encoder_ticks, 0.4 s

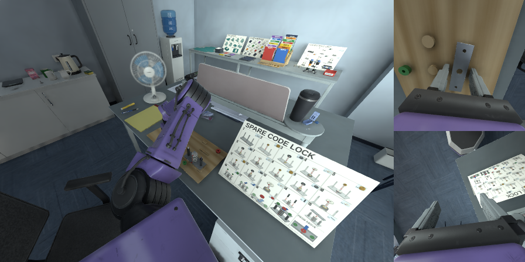R joints 152 27 59 75 12 -136 92, 461 -164 461, 0 0 -100, 0 100 0, 94. L joints 118 25 -59 88 72 -61 15, 307 668 22, 0 0 -100, -100 -4 0, 48. Torso joints 654. Base. Head 56 42. Camera 97 70 627, 42 62 -67, 83 -56 0
3775,2354,2718,2905,2179,497,3095,94,3385,2335,1380,3046,2873,1352,2219,48,654,0,0,2048,2686,2525

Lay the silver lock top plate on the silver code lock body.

3775,2354,2718,2905,2179,497,3095,94,3385,2336,1380,3046,2872,1352,2219,29,654,0,0,2048,2685,2524
